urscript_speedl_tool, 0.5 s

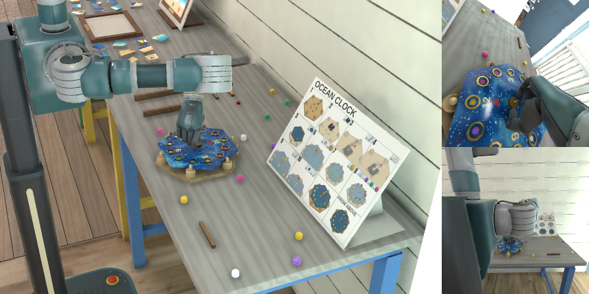R -74 1006 1534, -1 100 0, -10 0 -99, 17, tips 17 24 107, 17 70 108, 6 43 74, -10 40 66, -21 39 59. Base. Camera 1049, 0 55 83, 100 0 0

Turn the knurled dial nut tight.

speedl(in_tool([0.001, 0.001, 0.002, 0.01, 0.00, -0.01]), a=5)
rq_move(227)
set_thumb([0.000, 0.011, 0.002])
set_index([0.000, -0.010, 0.000])
set_middle([0.000, 0.000, 0.000])
set_ring([0.000, 0.000, 0.000])
set_little([0.000, 0.000, 0.000])
set_base([0.000, 0.000, 0.000])
